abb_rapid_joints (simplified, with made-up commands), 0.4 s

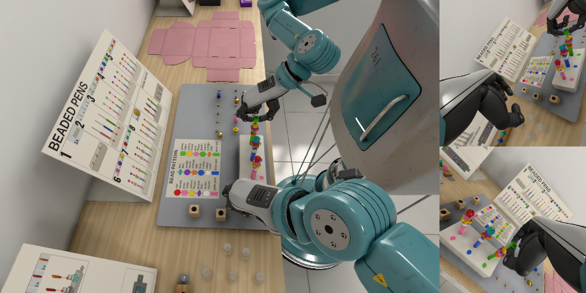R joints 62 18 -85 127 22 -108 91, 362 -17 155, 0 0 -100, 100 4 0, 2, tips 18 33 106, 18 58 108, 7 43 70. L joints 84 79 -90 135 60 -52 34, 393 250 212, 0 0 -100, -86 51 0, 13, tips 17 -27 106, 17 -66 107, 6 -44 74. Torso joints 358. Base. Camera 438 398 660, 2 -55 -84, -100 -3 -1
T_ROB_R: MoveAbsJ [61.8,18.3,-85.0,127.3,22.4,-107.8,90.7], v10, fine, tool0;
T_ROB_R: g_MoveTo 2.5;
T_ROB_R: Set_thumb [17.9,33.1,106.3];
T_ROB_R: Set_index [18.3,58.0,107.8];
T_ROB_R: Set_middle [6.7,43.2,70.3];
T_ROB_L: MoveAbsJ [84.3,79.2,-90.4,135.5,60.5,-51.6,34.5], v10, fine, tool0;
T_ROB_L: g_MoveTo 12.5;
T_ROB_L: Set_thumb [17.1,-27.4,105.8];
T_ROB_L: Set_index [17.4,-66.3,107.4];
T_ROB_L: Set_middle [6.3,-43.6,74.0];
Set_torso [358.5];
Set_base [0.0,0.0,0.0];

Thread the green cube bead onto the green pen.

T_ROB_R: MoveAbsJ [60.8,18.6,-86.2,126.3,20.8,-106.3,90.7], v30, fine, tool0;
T_ROB_R: g_MoveTo 2.9;
T_ROB_R: Set_thumb [17.9,32.2,106.3];
T_ROB_R: Set_index [18.3,59.0,107.8];
T_ROB_R: Set_middle [6.6,43.2,70.2];
T_ROB_L: g_MoveTo 13.1;
T_ROB_L: Set_thumb [16.8,-27.5,105.7];
T_ROB_L: Set_index [17.4,-66.2,107.3];
T_ROB_L: Set_middle [6.3,-43.8,73.5];
